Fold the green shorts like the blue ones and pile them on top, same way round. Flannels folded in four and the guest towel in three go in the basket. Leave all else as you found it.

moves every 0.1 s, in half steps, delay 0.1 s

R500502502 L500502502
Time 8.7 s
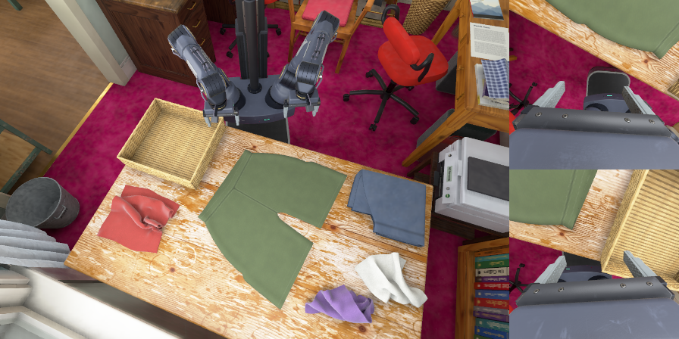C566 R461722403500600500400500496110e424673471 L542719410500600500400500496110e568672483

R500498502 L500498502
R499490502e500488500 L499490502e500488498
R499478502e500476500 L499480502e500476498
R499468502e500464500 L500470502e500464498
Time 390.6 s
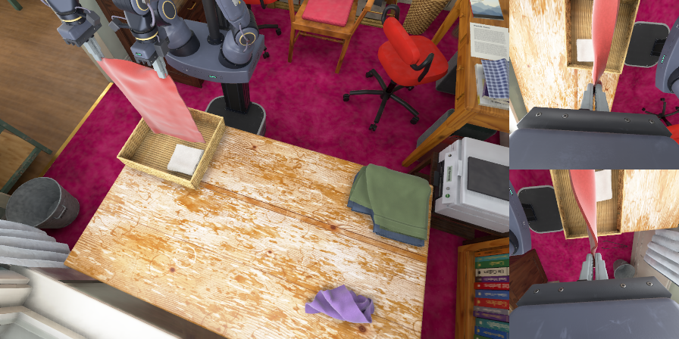C566 R368647420498600494466494406004e347615494 L424648400498600494533507594004e461601473

R503508503
L503500503
hold
hold
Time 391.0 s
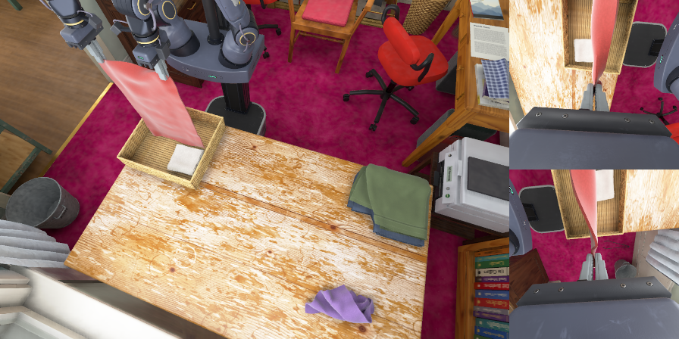C566 R368648420498600495466494406004e346616494 L424650400498600495533505594004e461601473

hold
L500502502
hold
hold
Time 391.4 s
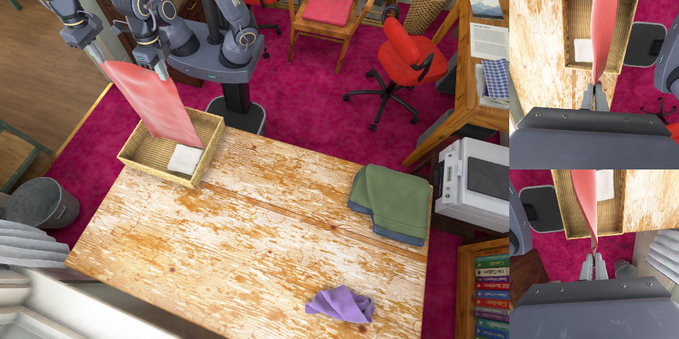C566 R368648420498600495466494406004e346616494 L424650400498600495533505594004e461601472

hold
hold
hold
hold
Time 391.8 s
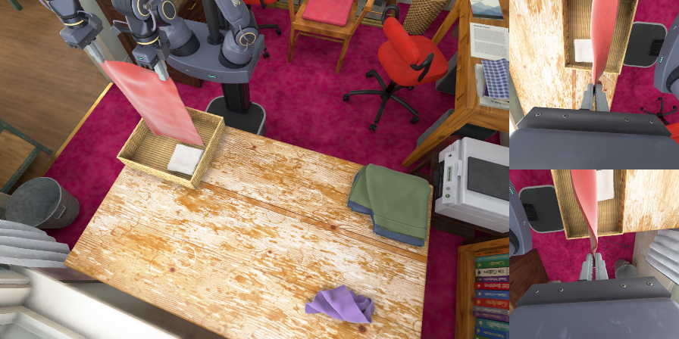C566 R368648420498600495466494406004e346616494 L424650400498600495533505594004e461601472

hold
hold
hold
hold
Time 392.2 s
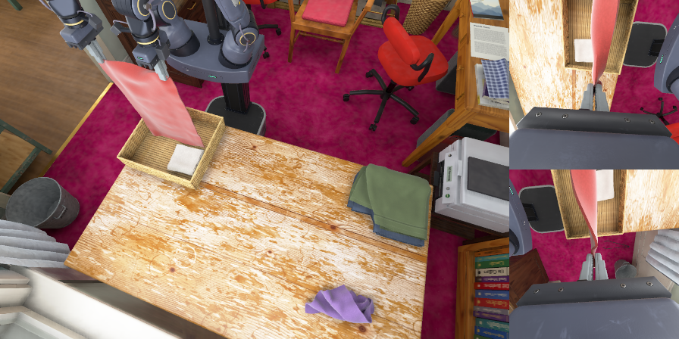C566 R368648420498600495466494406004e346616494 L424650400498600495533505594004e461601472

hold
hold
hold
hold
hold
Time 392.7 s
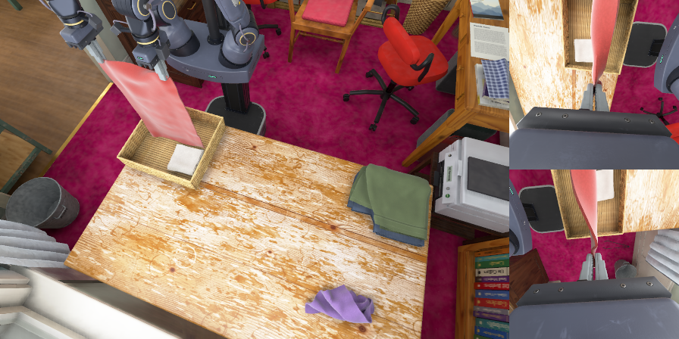C566 R368648420498600495466494406004e346616494 L424650400498600495533505594004e461601472

hold
hold
hold
hold
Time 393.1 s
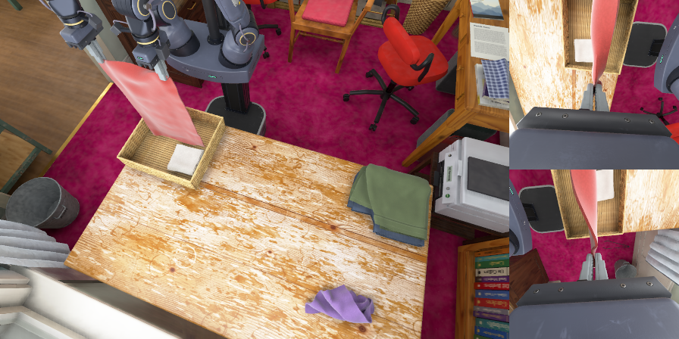C566 R368648420498600495466494406004e346616494 L424650400498600495533505594004e461601472

hold
R500506498502500500500 L501506498
R499510496 L501510496501500498500
R499512494 L501512496
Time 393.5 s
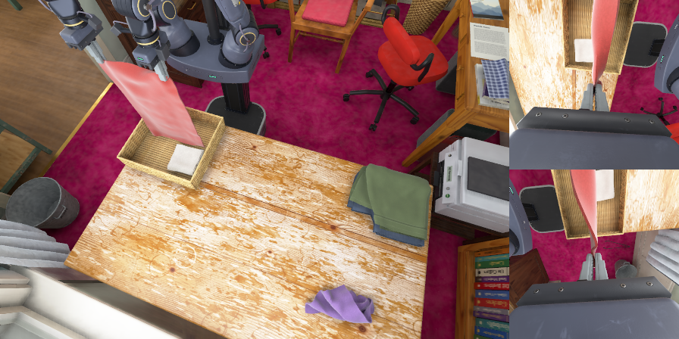C566 R368649420498600496466495406004e346616493 L424650399498600495533505594004e461602472

R500510498501500498500 L500510498502500500500
R500508500 L502510500502500500500
R502508501 L502510501
R503510503 L503508505502500500500
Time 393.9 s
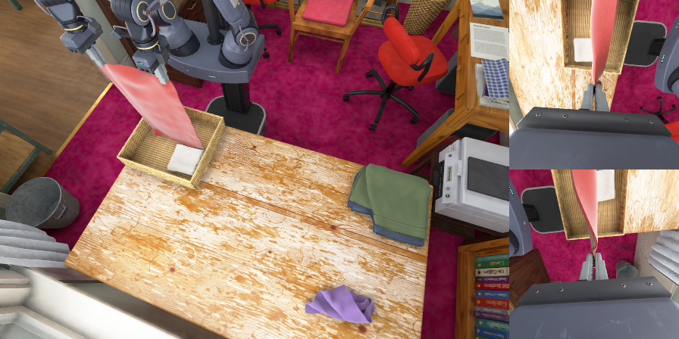C566 R367651418499600496466496406004e346617492 L424652398499600496533504594004e459602471

R503510505502500500500 L504508507
R502508510 L504508509502500500500
R505508513502500500500 L505508511
R506508515502500500500 L506508515502500500500
